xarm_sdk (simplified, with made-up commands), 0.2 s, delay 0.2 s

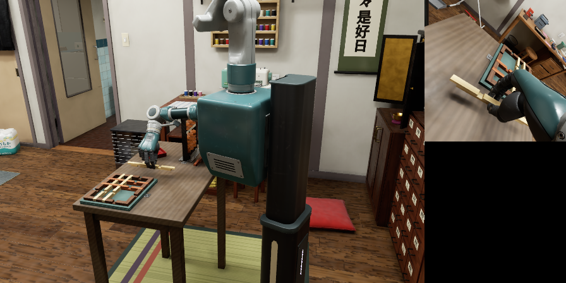R 608 -199 815, 0 0 -100, -32 95 0, 8, tips 15 34 124, 24 57 126, 7 57 126, -10 40 61, -21 39 56. Base. Camera -408 782 1440, 54 -76 -35, -82 -57 -2
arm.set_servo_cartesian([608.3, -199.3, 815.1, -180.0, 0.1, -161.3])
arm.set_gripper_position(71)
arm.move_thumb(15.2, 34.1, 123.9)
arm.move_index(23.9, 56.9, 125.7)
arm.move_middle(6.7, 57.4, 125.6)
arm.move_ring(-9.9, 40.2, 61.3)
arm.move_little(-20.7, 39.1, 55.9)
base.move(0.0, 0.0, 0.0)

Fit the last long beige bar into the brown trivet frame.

arm.set_servo_cartesian([608.7, -198.9, 822.2, -180.1, 0.0, -161.3])
arm.set_gripper_position(0)
arm.move_thumb(16.3, 42.4, 121.5)
arm.move_index(22.9, 52.1, 124.2)
arm.move_middle(6.1, 53.6, 123.1)
arm.move_ring(-9.8, 40.7, 58.0)
arm.move_little(-21.1, 40.1, 52.4)
base.move(0.0, -0.2, 0.0)
